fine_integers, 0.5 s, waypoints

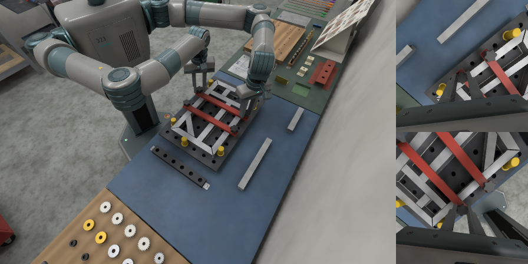R 386 227 102, 0 0 -100, -54 -84 0, 30. L 624 302 102, 0 0 -100, -24 -97 0, 30. Base. Camera 913 -157 755, -44 30 -85, 60 80 -2
38565,22700,10206,-30099,8922,55,3023,62391,30240,10152,31173,-3725,-30,3023,0,0,0

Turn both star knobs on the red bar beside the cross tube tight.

38585,22706,10244,-29878,9617,4,4223,62413,30291,10121,31076,-4462,-51,4223,22,-17,-1
